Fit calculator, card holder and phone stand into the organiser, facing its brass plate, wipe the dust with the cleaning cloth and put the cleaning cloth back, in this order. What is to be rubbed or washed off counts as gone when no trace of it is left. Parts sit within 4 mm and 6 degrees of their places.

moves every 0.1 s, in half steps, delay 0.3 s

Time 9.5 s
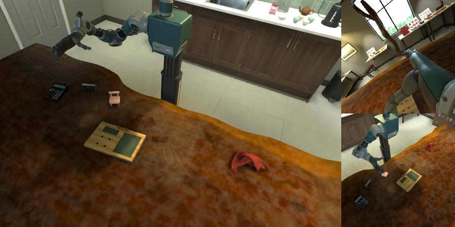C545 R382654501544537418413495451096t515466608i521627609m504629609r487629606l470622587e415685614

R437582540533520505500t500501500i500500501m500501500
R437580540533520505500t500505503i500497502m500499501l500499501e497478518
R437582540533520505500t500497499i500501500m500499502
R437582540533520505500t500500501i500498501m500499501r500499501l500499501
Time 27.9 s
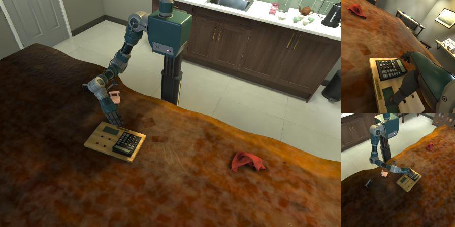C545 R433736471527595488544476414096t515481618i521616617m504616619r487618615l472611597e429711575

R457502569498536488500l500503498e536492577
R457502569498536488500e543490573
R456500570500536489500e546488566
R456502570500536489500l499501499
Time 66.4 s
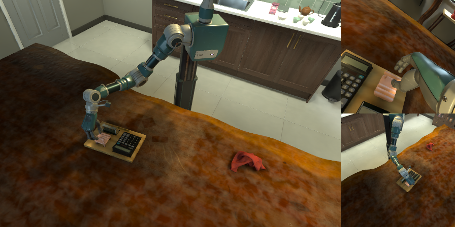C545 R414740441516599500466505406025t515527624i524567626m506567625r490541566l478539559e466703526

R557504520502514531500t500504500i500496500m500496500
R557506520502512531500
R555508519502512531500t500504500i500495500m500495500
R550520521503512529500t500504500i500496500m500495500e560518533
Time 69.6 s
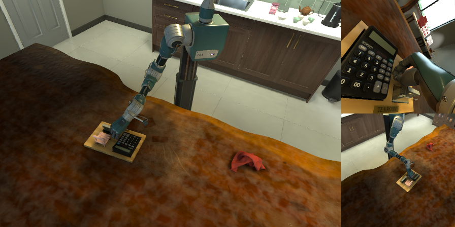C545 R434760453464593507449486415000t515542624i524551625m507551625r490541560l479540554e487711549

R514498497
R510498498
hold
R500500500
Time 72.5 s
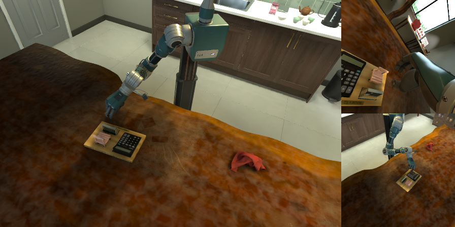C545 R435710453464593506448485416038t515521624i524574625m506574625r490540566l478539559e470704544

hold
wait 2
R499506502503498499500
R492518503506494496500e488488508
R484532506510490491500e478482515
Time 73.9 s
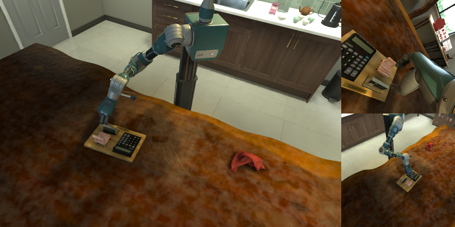C545 R423728459482597517465510407051t515514624i524580625m506580625r490540566l478539559e460693552

R421504536488502477500e461442516
R419492530484508482500e465444511
R422482525483510488500e469448506
R426474520483512493500e473456501
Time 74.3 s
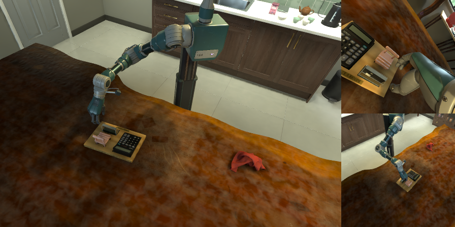C545 R408733467499599512469512405051t515514624i524580625m506580625r490540566l478539559e451681557

R436472516485512495500e478464499
R450476511486510496500e484472497
R466482507489506500500e488480497
R483490504496504500500
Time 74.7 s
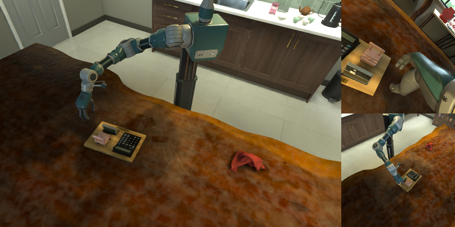C545 R393728471507600500463503407051t515514624i524580625m506580625r490540566l478539559e446672559

R496496500
hold
R503500499
hold
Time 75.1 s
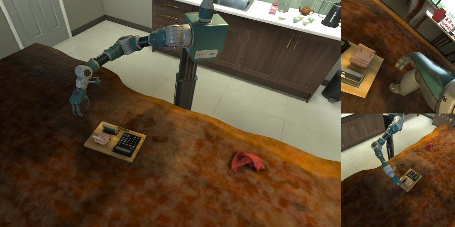C545 R388726472507600496460499408051t515514624i524580625m506580625r490540566l478539559e445669559

hold
hold
hold
R505498498
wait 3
R503518499t500496500i500504500m500504500e507524488
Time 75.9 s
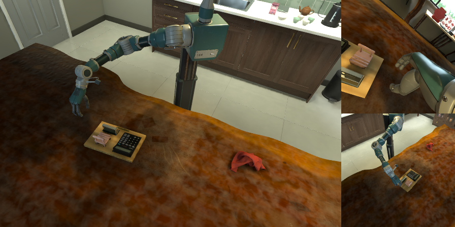C545 R388726471507600496460499408051t515514624i524580625m506580625r490540566l478539559e445669559

R503538497t500497500i500502500m500503500e515542480
R505564498t500493500i500507500m500507500
R505576498t500498500i500502500m500502500
R505582498499500502500t500494500i500506500m500506500
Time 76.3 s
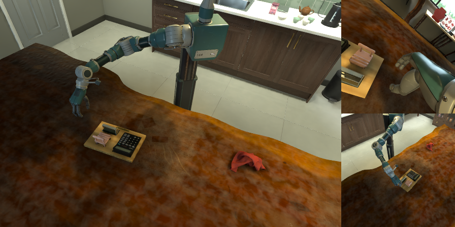C545 R388728472507600496460499408055t515512624i524582625m506582625r490540566l478539559e445670559

R503574497t500498500i500502500m500502500
R503558499t500493500i500507500m500507500
R503540499t500489500i500511500m500511500
R504520500t500485499i499511500m500515500
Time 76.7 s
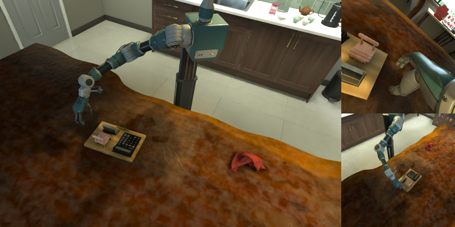C545 R388746471507600495460499408067t515506624i524588625m506588625r490540566l478539559e449680553

R504506500t501488498i499508500m500512500
Ri500507499m500507500
R502498501
hold
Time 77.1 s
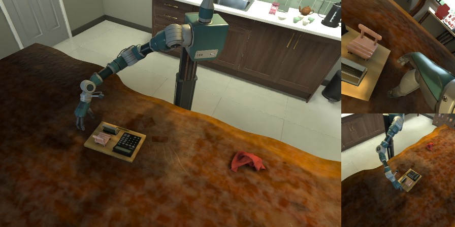C545 R388751471507600495460498409094t515492624i524600625m506602625r490540566l478539559e450683551

Rt500499500
hold
hold
hold
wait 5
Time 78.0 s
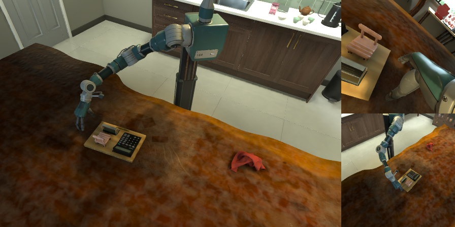C545 R388751471507600495460498409096t515487623i524606624m507606625r490540566l478539559e450683551

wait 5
R506520496
R509540493501498498500
R513556490
R514554488
R520546489502500501500
R527530488
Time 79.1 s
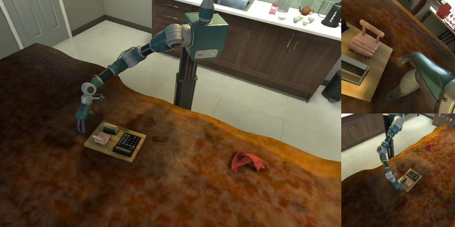C545 R389758470508600496460499408096t515487623i524606624m507606625r490540566l478539559e451686547

R530516487500500500500
R534508486
R544504484
R556504476
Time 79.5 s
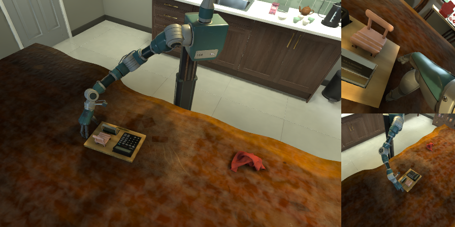C545 R393765468508600496460500408096t515487623i524606624m506606625r490540566l478539559e453689545

R574502465
R589502456t504500500i502500500
R600502450i503500500
R605502449t505501501m501498501
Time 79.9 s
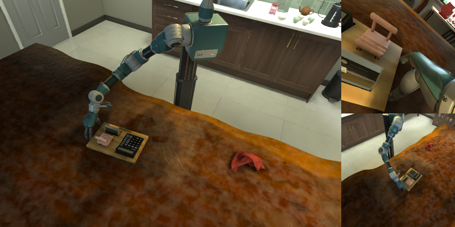C545 R400766465507600496460499408096t512488622i522606624m506607625r490540566l478539559e455690548

R605500448t506501501i503501500
R605500448
R606500446
R604498445t505501500
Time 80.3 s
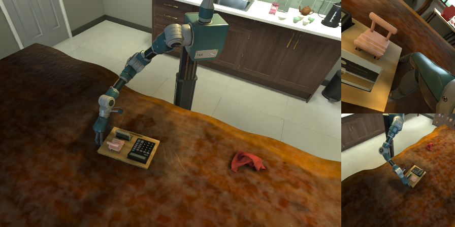C545 R421766454507600496460499408096t513487623i523605625m506607625r490540566l478539559e461696549

R604498445
R604498447t505501500i501501500m500499500
R604496447
R604496447500500500500
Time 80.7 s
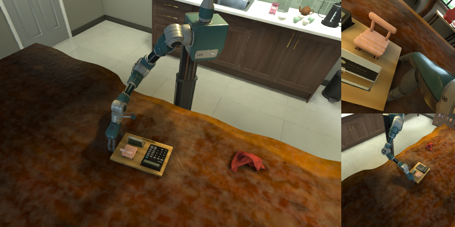C545 R441766444508600497460500408096t515488623i524606624m507606626r490540566l478539559e470703545

R604494447t505500500
R603494449498500499500m500501500
R601494448t505500499
R601496448t504502500i501502499
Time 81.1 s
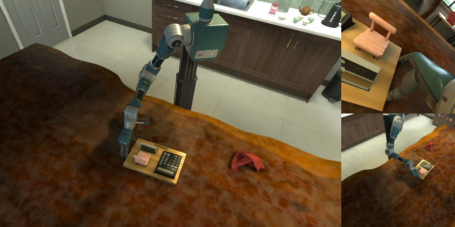C545 R460766434508600497460500408096t516488623i524605625m506605626r490540566l478539559e481711538

R603494449t501503500
R603494449t501504501i501503499e534512452
R603496449t498503501e523506451
R603496449i502504499e514502447
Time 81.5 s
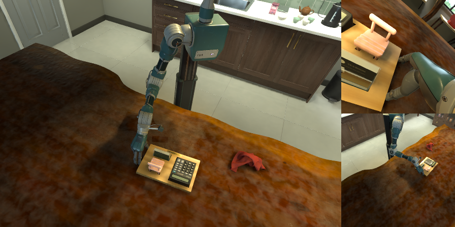C545 R477766425508600497460500408096t517488622i524604625m506606626r490540566l478539559e490715532

R605496449t506501500i503503499e515500445
R605496449e518498443
R605496449497498501500e523496438
R605494449t502501500i503501500e524494434
